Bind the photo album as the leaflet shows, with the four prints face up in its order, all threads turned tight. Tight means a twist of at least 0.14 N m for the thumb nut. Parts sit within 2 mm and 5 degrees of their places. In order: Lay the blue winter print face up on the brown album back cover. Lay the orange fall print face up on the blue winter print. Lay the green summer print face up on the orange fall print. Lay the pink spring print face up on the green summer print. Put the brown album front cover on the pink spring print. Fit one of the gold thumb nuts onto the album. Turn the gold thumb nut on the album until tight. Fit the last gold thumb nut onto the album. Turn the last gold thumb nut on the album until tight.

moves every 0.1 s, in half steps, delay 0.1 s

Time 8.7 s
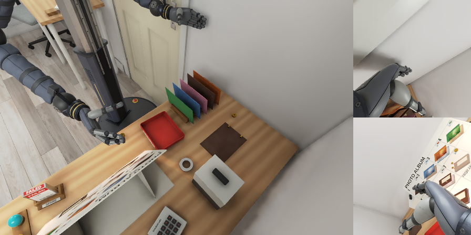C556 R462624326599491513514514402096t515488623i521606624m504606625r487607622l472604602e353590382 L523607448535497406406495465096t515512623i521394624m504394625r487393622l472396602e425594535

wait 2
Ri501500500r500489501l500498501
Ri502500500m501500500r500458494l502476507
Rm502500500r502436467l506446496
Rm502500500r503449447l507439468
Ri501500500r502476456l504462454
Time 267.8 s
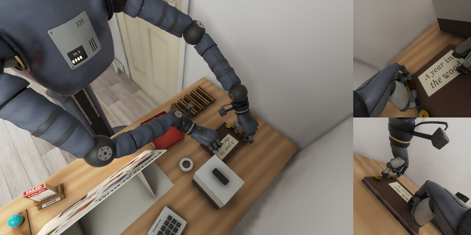C556 R551682334548585479577448464000t521544580i517551625m506544575r490540566l478539560e451630302 L582684347500600500432500574017t517475606i517431608m506456572r490460564l479461558e525609427

L504504498500422500500
L504504498500406500500r500500501
L504504498500398500500e483528432
L504504498502396500500
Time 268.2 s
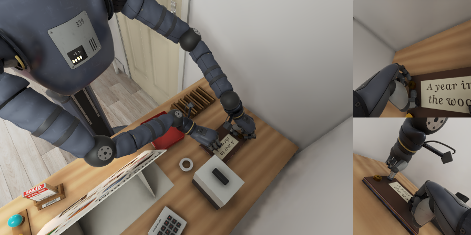C556 R551682334548585479577448464000t521544580i517551625m506544575r490540566l478539560e451630302 L582684347500600499403500525017t517475606i517431608m506456574r490460566l479461560e521615422

L502504498502396500500
Ri500495498 L502506498502400500500
L502504498502414502500
L502504496502428502500
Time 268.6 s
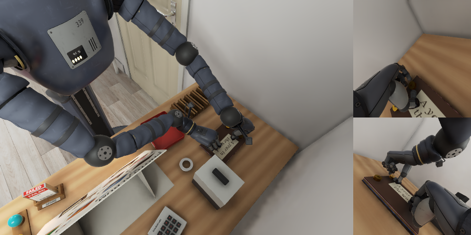C556 R551682334548585479577448464000t521544580i517551625m506544575r490540566l478539560e451630302 L582684347501600499417500444017t517475606i517431608m506456574r490460566l479461560e516617397

L502504498502436502500
L500504498502456500500
hold
hold
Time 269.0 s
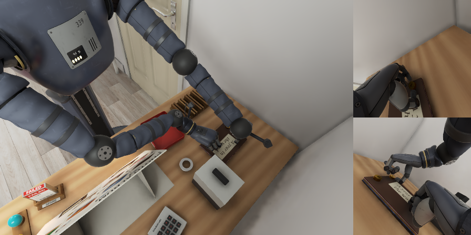C556 R551682334548585479577448464000t521544580i517551625m506544575r490540566l478539560e451630302 L581684347500600499443500418017t517475606i517431608m506456574r490460566l479461560e514611382

hold
Lt500498500i500502500
L504504498500502502500t501490500i501510500
L504504498500504502500t501495498i501505498m500500499r500500499l500500499
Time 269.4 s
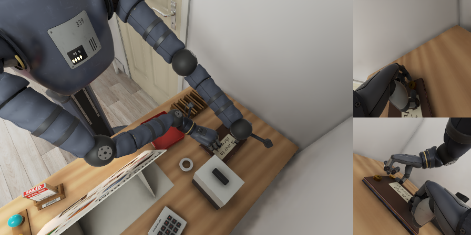C556 R551682334548585479577448464000t521544580i517551625m506544575r490540566l478539560e451630302 L581684347501600500444500417016t517475606i517431608m506456574r490460566l479461560e514611382

Lt500499500i500502500m499500500r499500500l501500500
L504506498502502500500t500500499i501504498
L504504498502504500500t501490496i502513495m500500498r500500498l500500498
Lt502482491i504520489m501500497r500500497l500500497
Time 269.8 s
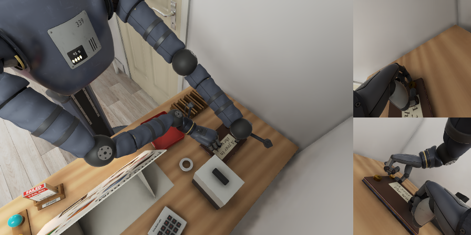C556 R551682334548585479577448464000t521544580i517551625m506544575r490540566l478539560e451630302 L581684347500600500443500418009t517471606i518436607m506456574r490460566l479461560e514611382

L504504498500508502500t502480490i504520488m501500497
L504506498500520502500t503478488i505522486m500500497r500500497l501499497
L504506498500538500500i505523486m500500497r500500497e514524564
L506506499500566500500m500500497l501499498
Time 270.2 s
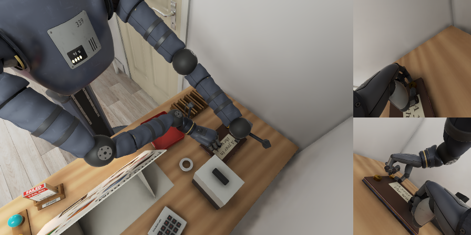C556 R551682334548585479577448464000t521544580i517551625m506544575r490540566l478539560e451630302 L581684347500600500436500423007t517469606i518438608m507456570r490460562l479460556e515613386

L506508499500594502500i505522486m500500497r500500497l500500498
L506508499500606502500t502480488i505521486m500500497l500500498
L506508499500608502500t502481489i505520487m500500497r500499497l500500498e519492610
L504508498500608502500t501482490i504519488m500500497l500499498e520478597
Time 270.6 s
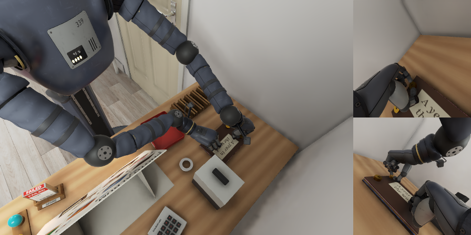C556 R551682334548585479577448464000t521544580i517551625m506544575r490540566l478539560e451630302 L582684347500600500403500474007t518469607i518438608m507456566r490460559l479460553e518618409

L504508498498606502500t501483491i504518489m500499498r500499498e518472578
L502508496498594502500m500499498r500499499e519466552
L502508498500580500500t502484491l500499499e521464528
L502508498500570500500i504517490r500499499e519466512
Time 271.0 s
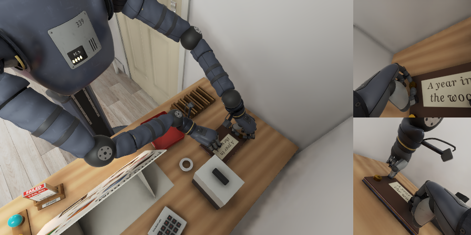C556 R551682334548585479577448464000t521544580i517551625m506544575r490540566l478539560e451630302 L582684347500600500416500554008t517469607i518438608m507455563r490459557l478459552e524610427

L502508498500564502500t501485492r499499499e514476501
L502508498500558502500r499499499e509488491
L504508498500556500500
L504508498500556500500
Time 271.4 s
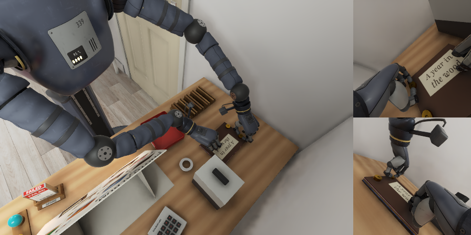C556 R551682334548585479577448464000t521544580i517551625m506544575r490540566l478539560e451630302 L582684347500600500445500583008t517469607i518438608m507455563r490458556l478458551e526606426

L504508500500560502500
L504508498500566502500
L504508498500566500500
L504508498500546500500
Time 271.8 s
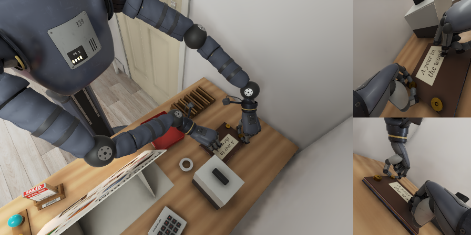C556 R551682334548585479577448464000t521544580i517551625m506544575r490540566l478539560e451630302 L582684346500600500493500600008t518469607i518438608m507455563r490457556l478458551e526608413

hold
hold
L504508500
Ri501495498 Lt501487494i503514492
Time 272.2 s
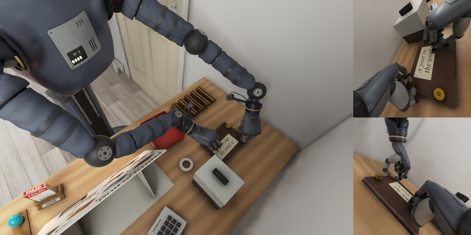C556 R551682334548585479577448464000t521544580i517551625m506544575r490540566l478539560e451630302 L582684346500600500507500600008t518469607i518438608m507455563r490457556l478458551e526607408

Lt500495497i501506497
L504508500500498502500t500501500i500499500
L504508500500492502500t500502500i500498500
L504508500500484500500t500504501i500497500
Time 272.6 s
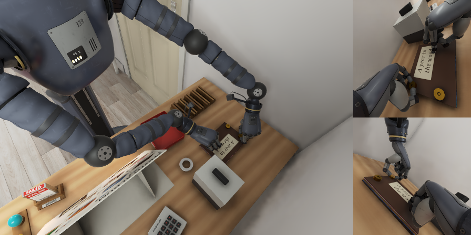C556 R551682334548585479577448464000t521544580i517551625m506544575r490540566l478539560e451630302 L582684346500600500506500600009t517470607i518437608m507455563r490457556l478458551e526607410

L504506500502468500500t500505502i499496500
L504504500502448500500t500505500i499494500m500501504r500500503l501502502
L504504500500438500500t500502499i500496500m500502507r500501504l500501503e503490565
L504504500498440500500i500498499m500502508r500502507l501502506
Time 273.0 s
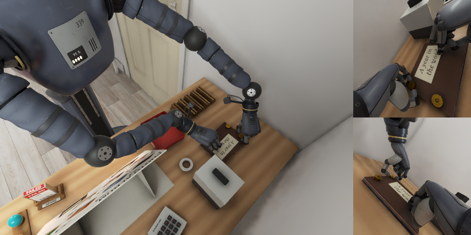C556 R551682334548585479577448464000t521544580i517551625m506544575r490540566l478539560e451630302 L582684347500600501483499598016t517475608i517433608m507456563r490458556l478458551e526608419

L502504498498442502500m500500506l500501504e501494532
L502504496500442502500m500499505r500500504e492512521
L504504498500442502500r500500502l500500502
L504504498500440500500r500500502
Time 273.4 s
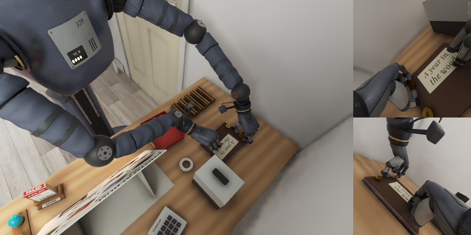C556 R551682334548585479577448464000t521544580i517551625m506544575r490540566l478539560e451630302 L582684347500600500442500582016t517475607i517431607m507457572r490459563l478460557e525608427

L506504499500438500500r500500502
L504506498500424500500r500500502l501500501
L504504498500408500500
L504504498500400500500l501500501
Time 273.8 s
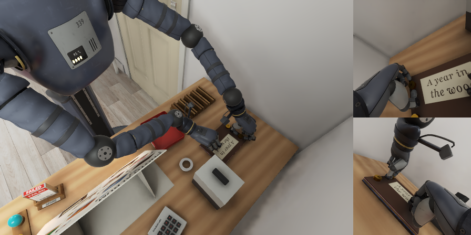C556 R551682334548585479577448464000t521544580i517551625m506544575r490540566l478539560e451630302 L582684347500600500411500545017t517475607i517431607m507456574r490459565l478460558e522613425

L504504498502396500500l500501501e484520416
L502506498502396500500
L502504498502398500500
L502504498502410502500
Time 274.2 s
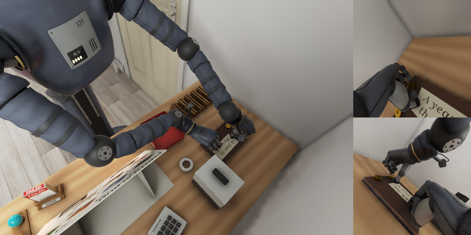C556 R551682334548585479577448464000t521544580i517551625m506544575r490540566l478539560e451630302 L582684347500600499407500463017t517475607i517431607m507456574r490459566l478461560e518618403

L502504498502426502500
L502506498502436502500
L500506498502452502500
L500504498502478500500
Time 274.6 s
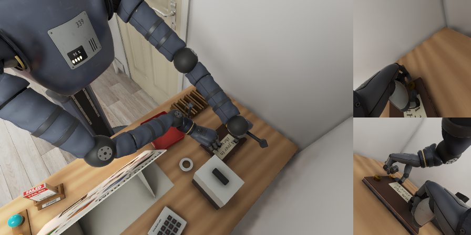C556 R551682334548585479577448464000t521544580i517551625m506544575r490540566l478539560e451630302 L581684347500600499436499423017t517475607i517431607m507456574r490459566l478461560e515614387

hold
hold
hold
hold
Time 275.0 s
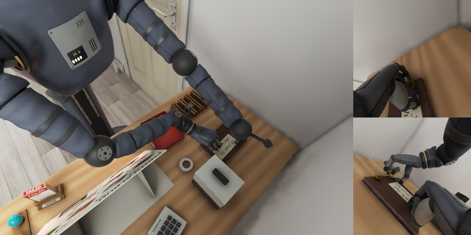C556 R551682334548585479577448464000t521544580i517551625m506544575r490540566l478539560e451630302 L581684347500600500444500417017t517475607i517431607m507456574r490459566l478461560e515611382

Lt500496499i500504500
Lt500491500i501508501
L504504498500502502500t500494498i501505498m500500499r500500499l501500499
L504504498500504502500t500499500i500502500m499500500r500501500l501500500
Lt500499498i501505497r500500499
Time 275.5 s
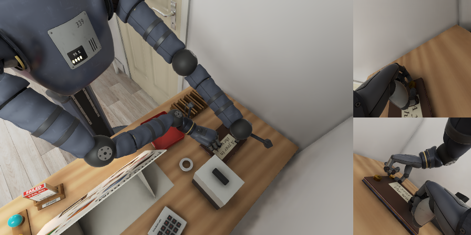C556 R551682334548585479577448464000t521544580i517551625m506544575r490540566l478539560e451630302 L581684347500600500443500418008t517470606i518436608m507456574r490459566l478461559e515611382

L506504499500504500500t501490495i502514494m500500498r500500497l500499498
L506504499500504500500t502481490i504520488m500500497l501500497
L504504498500506500500t502480490i504520488m500500497r500500497l501500497
L504504498502520500500t503478488i505522487m500500497r500500497l501499498
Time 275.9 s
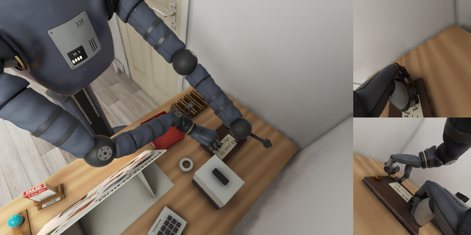C556 R551682334548585479577448464000t521544580i517551625m506544575r490540566l478539560e451630302 L581684347500600500441500419008t517470606i518438607m506456572r490460564l479461557e515612384

L506504499502538500500t503478488m500500497l501500498e512520558
L506506499500568502500m500500497r500500497l500500498
L506506499500594502500t503479488m500500497l500500498
L506506499500606500500t503480489i505521487m500500497r500499497l500500498
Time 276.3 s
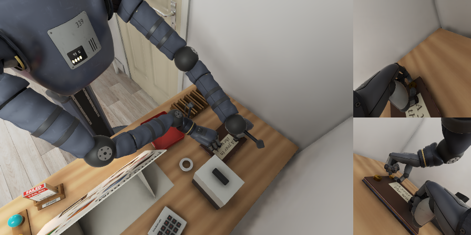C556 R551682334548585479577448464000t521544580i517551625m506544575r490540566l478539560e451630302 L581684347500600500415500447007t517469607i518438608m506456568r490460560l479461554e518618403

L506508499500608500500t502481489i504520488m500500497l500499498e517492610
L506508499500608502500t502482490i504519489m500500497r500499498l500499498e521478595
L504508498500604502500t502483491i504518489m500499498r500499498e519470574
L504508496500592502500t502484491l500499499e519464550
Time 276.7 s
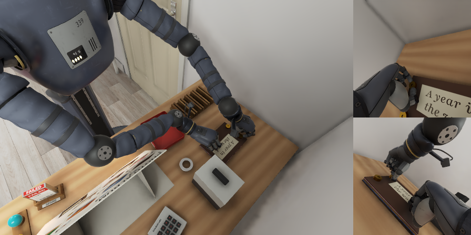C556 R551682334548585479577448464000t521544580i517551625m506544575r490540566l478539560e451630302 L582684347500600501401500515007t517469607i518438608m506456564r490459558l479460552e521616420

L502508498500578502500i504517490m500499499r500499499l500499499e521462528
L502508498498570502500r500499499
L502508498500564502500
L502508498500558502500
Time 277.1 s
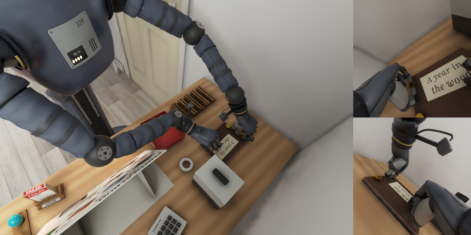C556 R551682334548585479577448464000t521544580i517551625m506544575r490540566l478539560e451630302 L582684347500600500432500574008t517469607i518438608m506455563r490458556l478459551e526607427

L504508498500556502500
L504508498500556502500
L504506498500560500500
L504506498500564500500
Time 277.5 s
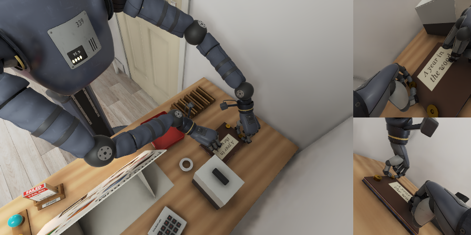C556 R551682334548585479577448464000t521544580i517551625m506544575r490540566l478539560e451630302 L582684347500600500469500595008t518469607i518438608m506455563r490458556l478459551e526608421

L504506498500566502500
L502506498500546502500
L502506498500518500500
Lt502485492r499499500
